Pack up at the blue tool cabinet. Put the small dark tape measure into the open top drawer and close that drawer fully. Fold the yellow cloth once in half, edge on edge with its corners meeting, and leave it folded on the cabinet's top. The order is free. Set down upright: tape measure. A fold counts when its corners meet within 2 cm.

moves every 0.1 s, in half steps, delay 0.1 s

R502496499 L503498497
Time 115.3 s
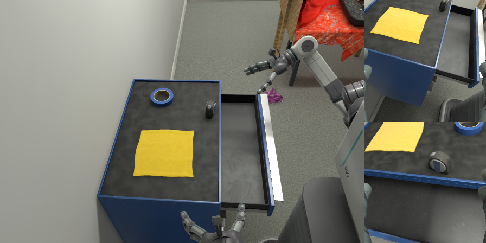C548 R565701479417552481484510598126t500425646i512574647m488574647e668727439 L511681327491550586599494514126t500575645i512426647m488426647e572728255

R491506494500506498500t500506500i500494500m500494500
R476518488501518494500t500512500i500489500m500489500
R463530483504526491500t500511500i500489500m500489500
R455536481504530491500t500510499i500490499m500490499
R449538480504534491500t500507500i500496500m500496500
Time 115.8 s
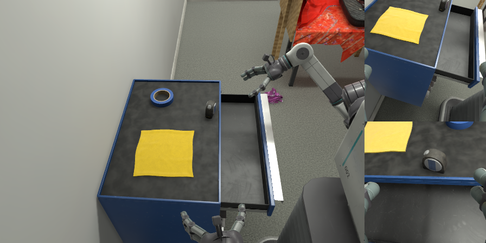C548 R559707477418557494499509600109t500436646i512562647m488562647e669728438 L511681327491550586599494514126t500575645i512426647m488426647e572728255

R449538480505534489500i500496500m500496500
R451538482505534489500t500499501i500496500m500496500e477510503
R451538482505534489500t500511502i500486501m500486501e466514504
R451536482505534489500t500500499i500499500m500499500e458516511
R455534483504532491500t500509500i500494501m500494501e454514512
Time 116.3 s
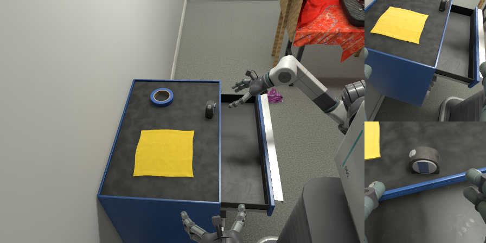C548 R544718474427565521531504595090t500445647i512552647m488552647e664730437 L511681327491550586599494514126t500575645i512426647m488426647e572728255

R464528485504526493500t500495498i500506499m500506499e457514508
R474520488503518495500e464508506
R485510492501510496500t500495499e477504503
hold
hold
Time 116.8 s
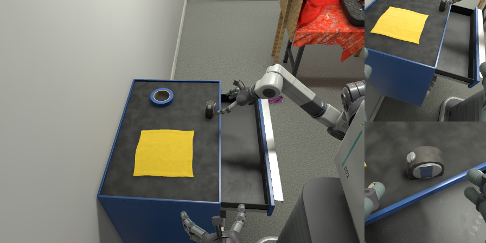C548 R536725471436568535548500588097t500442645i512556647m488556647e654733439 L511681327491550586599494514126t500575645i512426647m488426647e572728255

hold
hold
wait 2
R504494499
hold
hold
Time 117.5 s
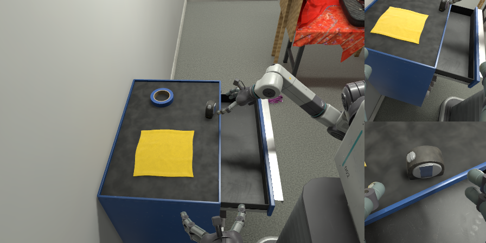C548 R536725471436568535548500588098t500442645i512557646m488557646e654733439 L511681327491550586599494514126t500575645i512426647m488426647e572728255

hold
R484514506500496500500
R467532517500492500500
R461540524500488500500
R461542524500488500500
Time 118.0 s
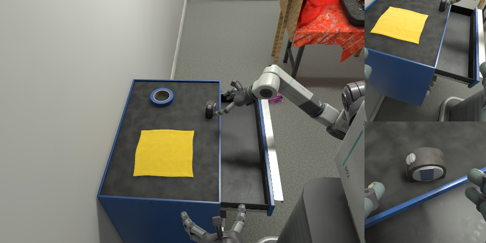C548 R533728473435568533545500589098t500442645i512557646m488557646e653733441 L511681327491550586599494514126t500575645i512426647m488426647e572728255

R467534519e482504506
R475524510501496502500e484506500
R480520507e485504501
R482516506e485502501
R491508502500500500500
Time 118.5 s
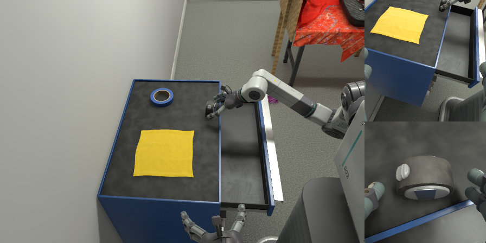C548 R524738478433568529539500592098t500442645i512557646m488557646e649733443 L511681327491550586599494514126t500575645i512426647m488426647e572728255

hold
R502498499 L502498499
hold
Rt500505500i500497500m500497500
Rt500510500i500491500m500491500
Rt500513500i500487500m500487500
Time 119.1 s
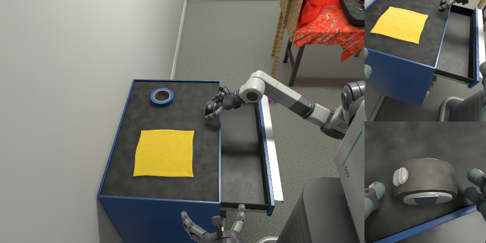C548 R523739479433568529539500592094t500444645i512555646m488555646e648733443 L511681327491550586599494514126t500575645i512426647m488426647e572728255

Rt500509500i500487500m500487500
Rt500505500i500488500m500488500
Rt500503500i500495500m500495500
Rt500504500i500495500m500501500
Rt500501500i500496500m500496500
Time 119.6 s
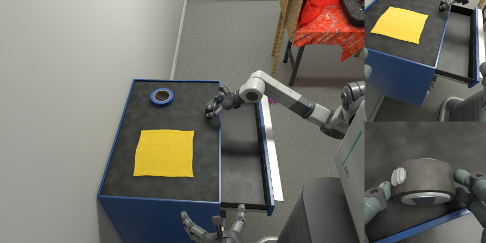C548 R523739479433568529539500592069t500455645i512540646m488542646e648733443 L511681327491550586599494514126t500575645i512426647m488426647e572728255

Rt500514499i500485498m500484498
Rt500528495i500476495m500474495
Rt500533492i500474494m500473494
Rt500536491i500471493m500471494
Rt500537490
Rm500471493
hold
R502492499
R502468499
R508440502500502500500
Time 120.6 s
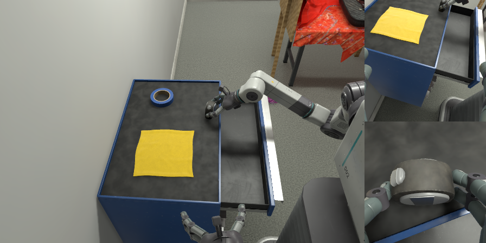C548 R523739479433568529539500592064t500456645i512536646m488538646e648733443 L511681327491550586599494514126t500575645i512426647m488426647e572728255

R528430513500506500500e494492517
R549436526500510500500e513494507
R573460538500514500500e537496492
R587482548502516500500e555498478
R597496552500518500500e561498467
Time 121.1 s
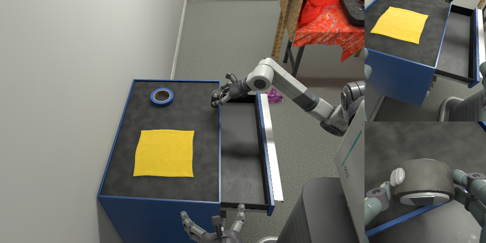C548 R532726484435568533545500589064t500456645i512536646m488538646e650732445 L511681327491550586599494514126t500575645i512426647m488426647e572728255

R591502550500518500500e556498462
R571528540500516500500
R549556526502510500500
R526576512502506500500
R510584502e518508457
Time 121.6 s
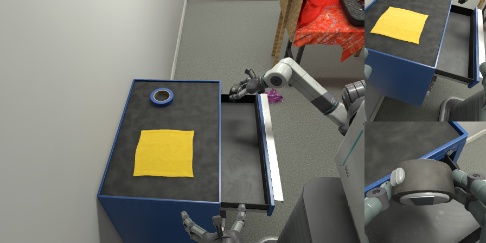C548 R553732496440568542557500582064t500456645i512536646m488538646e665731434 L511681327491550586599494514126t500575645i512426647m488426647e572728255

R503584497500500500500e509508461
R503584497e510506467
R503574497e506502475
R505564497e503504480
R503546497
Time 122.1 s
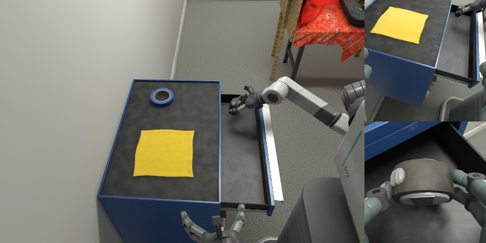C548 R554756497441568542558500581064t500456645i512536646m488538646e669733424 L511681327491550586599494514126t500575645i512426647m488426647e572728255

R502532499
R500522498
R503520497
R503510497
hold
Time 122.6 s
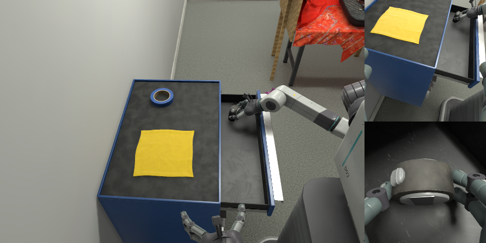C548 R554766497440568542558500581064t500456645i512536646m488538646e669733422 L511681327491550586599494514126t500575645i512426647m488426647e572728255

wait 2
R502500500t500519498i500485498m500485498
Rt500499500i500499500m500499500
Ri500501500m500501500
Rt500499500i500502500m500502500
Rt500499500i500502500m500502500
Rt500498500i500502500m500502500
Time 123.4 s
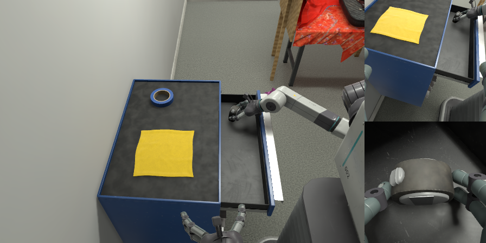C548 R554766497440568543558500581069t500454645i512538646m488540646e669733422 L511681327491550586599494514126t500575645i512426647m488426647e572728255

Rt500492500i500512500m500509500
Rt500489500i500513500m500511500
Rt500494500i500510500m500509500
Rt500499500
Rt500503500
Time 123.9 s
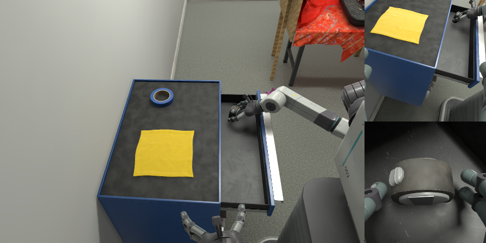C548 R554767497440568542558500581089t500444645i512550647m488550647e669733422 L511681327491550586599494514126t500575645i512426647m488426647e571728255

hold
R505484495
R510464492
R515450489
R517444488e511494496
R517438490
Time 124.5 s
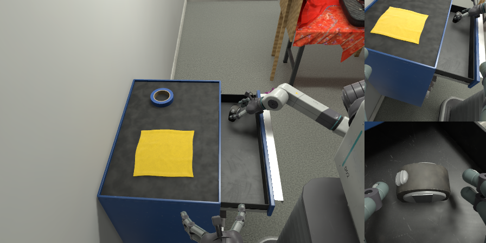C548 R556761495440568543558500581087t500447645i512551647m488551647e671732422 L511681327491550586599494514126t500575645i512426647m488426647e571728255

R513430491
R508418494
R503406497e490496533
R502406500e481498537
R502414500e481498539
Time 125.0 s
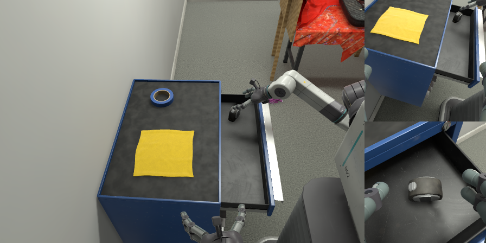C548 R558741494440568543558500581087t500447645i512551647m488551647e672731426 L511681327491550586599494514126t500575645i512426647m488426647e572728255

R500430498
R500450498
R502468499
R502484499
R502494499
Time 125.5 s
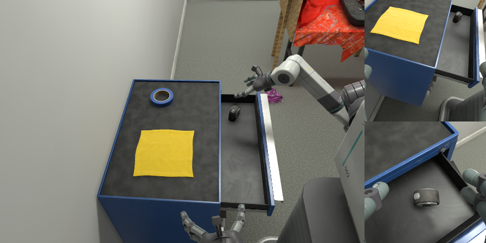C548 R558725494441568542558500581087t500447645i512551647m488551647e668730434 L511681327491550586599494514126t500575645i512426647m488426647e572728255

hold
hold
R530502503500494500500t500506500i500494500m500494500
R562508509501488502500t500511500i500489500m500489500
R589512513501484502500t500512500i500488500m500488500e568478438
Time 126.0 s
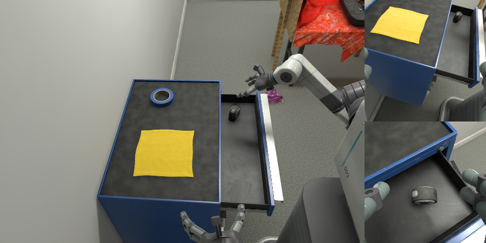C548 R562725494439568541556500583082t500450645i512549647m488549647e670729433 L511681327491550586599494514126t500575645i512426647m488426647e572728255

R601514516501482502500i500488500m500488500e567474434
R607516517501480502500t500505500i500488500m500488500e563470433
R604516519501480502500t500504500i500488500m500488500e552470438
R603514518501480504500t500508500i500489500m500489500e540474446
R603518518501480504500t500512500i500495500m500495500e530478452
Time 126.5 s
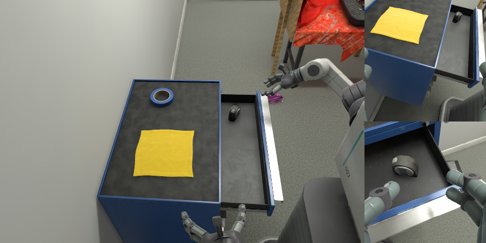C548 R589729498431566530540500592053t500461645i512531647m488531647e687722416 L511681327491550586599494514126t500575645i512426647m488426647e572728255

R591532516501482502500t500505500i500499500m500499500e517488463
R577550514501484502500t500508498i500492498m500492498
R547566509502490500500t500502500i500498500m500498500
R521578505500494500500t500505499i500497499m500497499
R502580500t500516496i500489497m500489497
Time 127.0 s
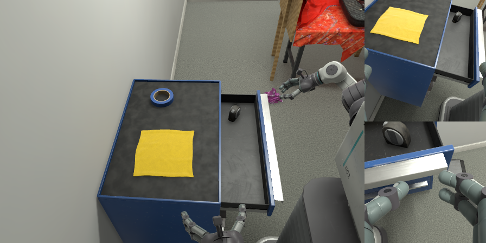C548 R609743501426564521527500596035t500472645i512524646m488524646e691719406 L511681327491550586599494514126t500575645i512426647m488426647e572728255

R494574499t500500501i500501500m500501500
R494560499t500498501i500504501m500503501e478520489
R494540499i500507502
R480522499t500497501
R465510502
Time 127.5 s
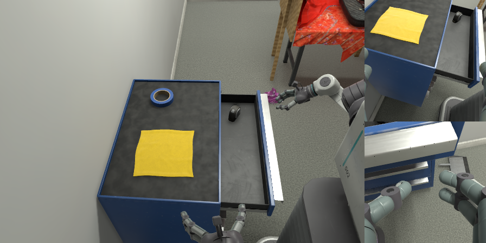C548 R607759502426564520527500596034t500474645i512525646m488524646e686724403 L511681327491550586599494514126t500575645i512426647m488426647e572728255

R462502503
R465500502
R462498503
R456498502
R439496504e476518525
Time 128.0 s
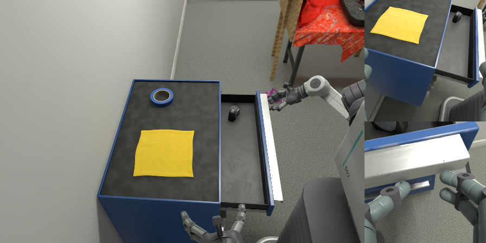C548 R597761503427565520527500596035t500473645i512525646m488525646e683726407 L511681327491550586599494514126t500575645i512426647m488426647e572728255

R422496506e467522533
R410496505i500501501e462520538
R410496505e462518540
R412496506e459518542
R416496507e457518541
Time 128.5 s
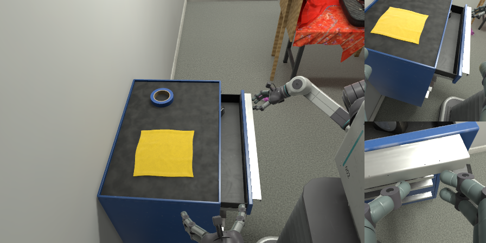C548 R576761505426565520527500596035t500473645i512525646m488525646e675731416 L511681327491550586599494514126t500575645i512426647m488426647e572727255

R419496505i500502501e456516539
R425496505e457512535
R441496504e463510526
R456496502
R467496502
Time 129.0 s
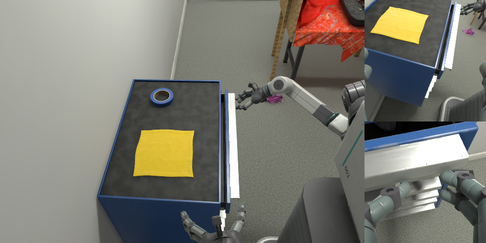C548 R558761507426565520527500596035t500473645i512525647m488525646e664735426 L511681327491550586599494514126t500575645i512426647m488426647e572728255

R469496501
R471496501i500502500
R473496502
R484496500
Ri500499500
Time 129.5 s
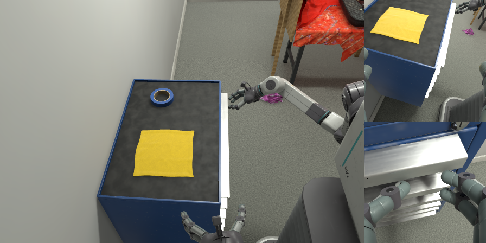C548 R549761508426564520527500596036t500473646i512527647m488525646e659736430 L511681327491550586599494514126t500575645i512426647m488426647e572728255

Ri500499500
hold
hold
hold
R524486495
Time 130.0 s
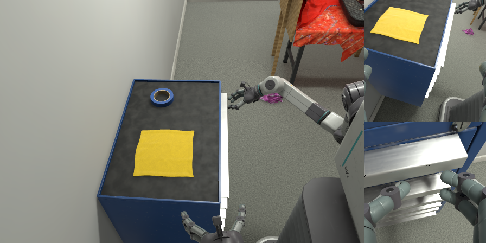C548 R549761508426564520527500596035t500473646i512526647m488525646e658736430 L511681327491550586599494514126t500575645i512426647m488426647e572728255

R545468494e528494486
R542440496e526490496
R524418495e518488512
R503404495e507486530
R489404487502498500500e497488538
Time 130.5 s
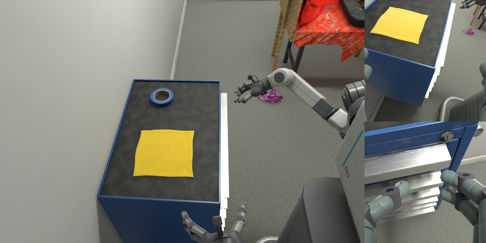C548 R557747507426564521527500596035t500473646i512526647m488525646e664733430 L511681327491550586599494514126t500575645i512426647m488426647e572728255

R468414470502494500500e487492536
R451436447502490500500e478496530
R438462432504488499500e475500521
R432484424504488499500e472506512
R430494422504488501500e469508509
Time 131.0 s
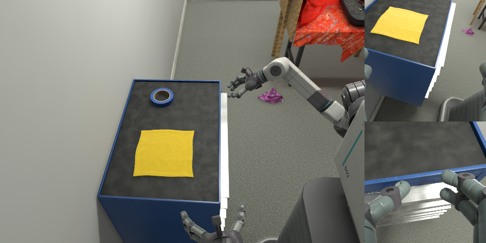C548 R544731495425564517520497598035t500473646i512526647m488525646e660732438 L511681327491550586599494514126t500575645i512426647m488426647e571728255

R430496424504488501500e465508510
R430496422504486501500e460506511
R432494424502486500500e456506510
R430496424502488500500e450506511
R432496424504488501500e448506510
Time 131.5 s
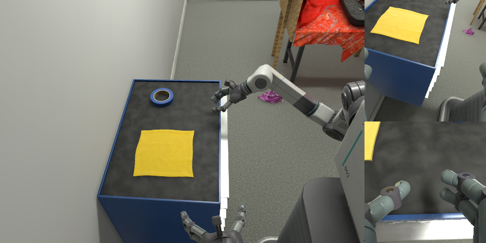C548 R524730475424564510508494599035t500473646i512526647m488525646e650734441 L511681327491550586599494514126t500575645i512426647m488426647e572728255

R430496422504486501500e444506509
R430494422504486501500e439506506
R432494424504488501500e436504503
R430496422504488501500e433504498
R432496424504486501500e430502493
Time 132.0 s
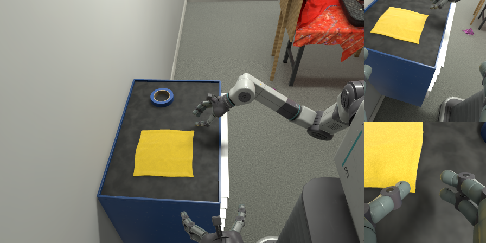C548 R504730454423564504497490599035t500473646i512526647m488525646e635735443 L511681327491550586599494514126t500575645i512426647m488426647e572728254

R432494424504486501500e428500491
R432494424502488499500e427498487
R432496424502488499500e426496482
R430496424504488501500e427494478
R432496424504488501500e428492475
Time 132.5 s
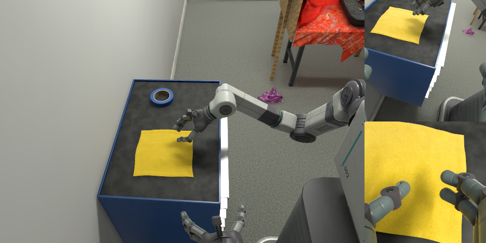C548 R484730434423564497485487598035t500473646i512526647m488525646e615735441 L511681327491550586599494514126t500575645i512426647m488426647e572728254

R430494422504486501500e427490470
R432496424504486501500e429486469
R438496432504488501500e437484471
R448494440502490500500e446478487
R462494454502492500500e457476506
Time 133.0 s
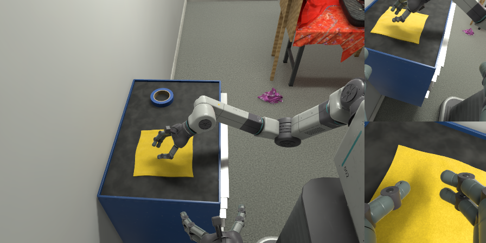C548 R465730414424564490473483595035t500473646i512526647m488525646e596732433 L511681327491550586599494514126t500575645i512426647m488426647e572728254

R474496471e470482507
R487498487e484492500
Re495498497
hold
hold
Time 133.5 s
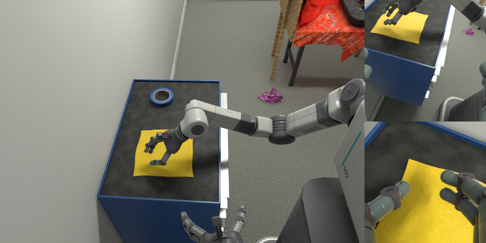C548 R459729409424565489471483594035t500473646i512526647m488525646e589728434 L511681327491550586599494514126t500575645i512426647m488426647e572728254

R483508494
R462520489
R452526486500498500500e464476497
R451526488e465472502
R457524492
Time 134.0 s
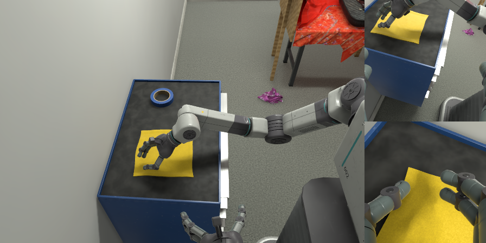C548 R451734407425565488470483594035t500473646i512526647m488525646e584726433 L511681327491550586599494514126t500575645i512426647m488426647e572728254

R467522492
R481518495
R489518495e490492500
R495518497e492492508
R496516501e494492509
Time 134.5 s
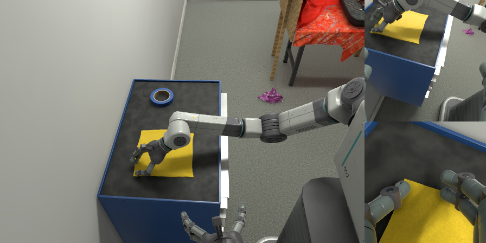C548 R443741405425565488470483594035t500473646i512526647m488525646e579722431 L511681327491550586599494514126t500575645i512426647m488426647e572728254

R498510500e495494503
hold
R504502501
hold
Rt500502500i500497500m500498500
Rt500505500i500495500m500496500
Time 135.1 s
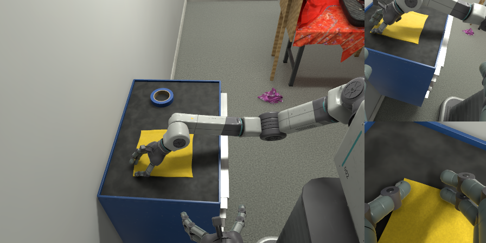C548 R442743405424564488470483594035t500474645i512526647m488525646e578721433 L511681327491550586599494514126t500575645i512426647m488426647e572728254

Ri500495500
Rt500504500i500495500m500496500
R502502500t500504500i500495500m500495500
Rt500504500i500495500
Rt500504500i500495500m500495500
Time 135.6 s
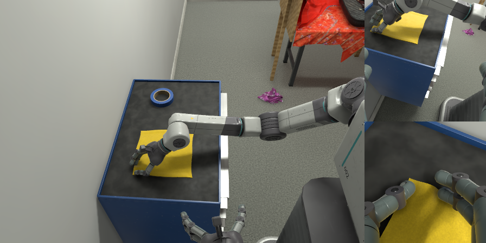C548 R442743405424564488470483594023t500480645i512519647m488522647e578721433 L511681327491550586599494514126t500575645i512426647m488426647e572728254

Rt500504500i500495500m500495500
Rt500504500i500495500m500495500
Rt500504501i500494500m500494500
Rt500504501i500494500m500494500
Rt500505500i500494499m500494499
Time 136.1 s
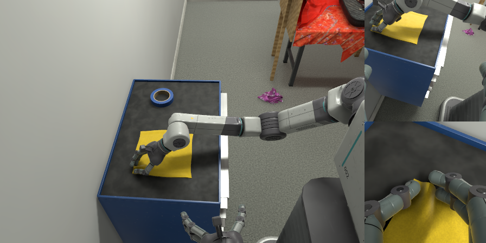C548 R442742405424564488470482594012t500486646i512511647m488519647e578721433 L511681327491550586599494514126t500575645i512426647m488426647e572728254

Rt500506499i500494499m500493499
Rt500506500i500495500m500493499
Rt500505500i500496500m500496499
Rt500505500i500495500m500499499
Rt500506500i500495500
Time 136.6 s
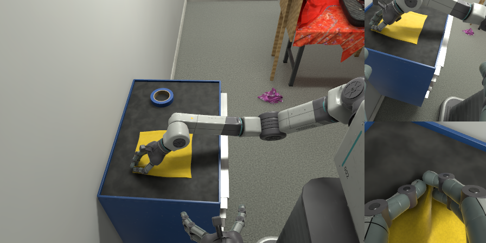C548 R442742405424564488470482594000t500493646i512505647m488515647e578721433 L511681327491550586599494514126t500575645i512426647m488426647e572728254

Rt500506497i500496498m500494498
Rt500518489i500486492m500483494
Rt500528480i500477486m500473489
R504502499500500500500t500529479i500475485m500473488
R504490499508494502500m500474488
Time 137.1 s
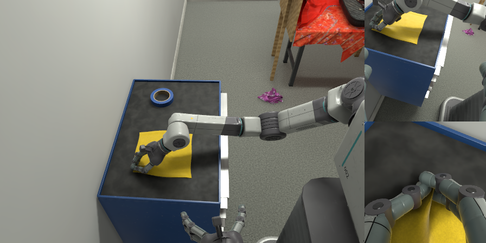C548 R442742405424564488470482594000t500499644i512501645m488512646e578721433 L511681327491550586599494514126t500575645i512426647m488426647e572728254

R507476498516486502500
R509462498523480506500
R513456497524478510500i500480487
R526448496520482511500
R538442495512488511500
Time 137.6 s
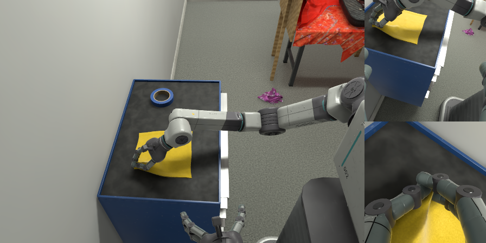C548 R444735405423562488459465584000t500499644i512498645m488512646e578719437 L511681327491550586599494514126t500575645i512426647m488426647e572728254

R553444494504494509500e531512524
R563452493500498510500e542520522
R572466491500500510500e550520524
R576476491498500510500e554520525
R578490490498500508500e562520525
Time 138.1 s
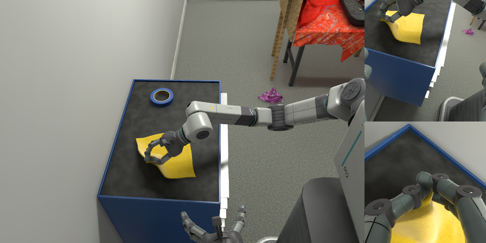C548 R460723402417555487459458581000t500499644i512498645m488512646e589722445 L511681327491550586599494514126t500575645i512426647m488426647e572728254

R580504490498500508500e567522522
R577516490498500510500e573520520
R572534491498498510500e578520517
R559546494500498510500
R545554494498500510500
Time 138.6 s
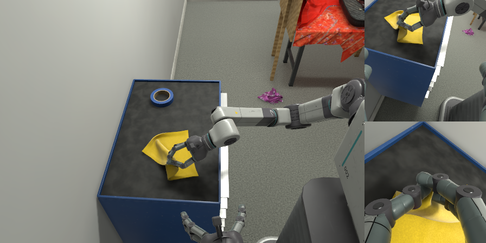C548 R480728400413547486463456582000t500499644i512498645m488512646e609728451 L511681327491550586599494514126t500575645i512426647m488426647e572728254

R528550496498500508500
R517540498499500506500
R509520498
hold
hold
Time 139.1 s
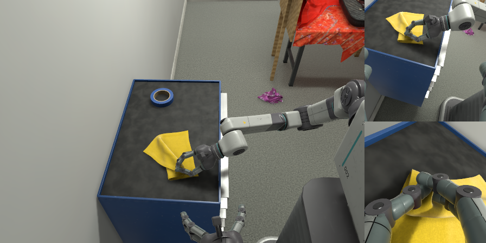C548 R485738399411542485465455582000t500499644i512498645m488512646e620730451 L511681327491550586599494514126t500575645i512426647m488426647e572728254

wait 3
Rt500523484i500484490m500479490
R504496501t500505494i500501497m500492496
Rt500483501i500518501m500508500
R504496499t500478502i500524502m500514501
R504496499t500473503i500524503m500516502
R508494500t500484501m500510501
R520482503t500494500
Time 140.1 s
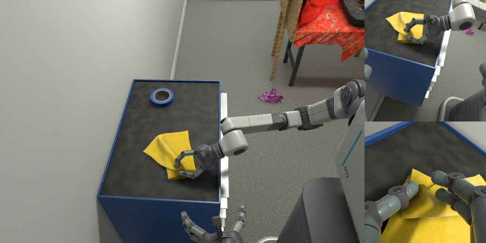C548 R486738399411543485465455582025t500479645i512519646m488522646e621730451 L511681327491550586599494514126t500575645i512426647m488426647e572728254

R530464505m500501500
R521444505
R504436509500496498500m500499500e480486516
R478454532498488489500
R455474557496478483500
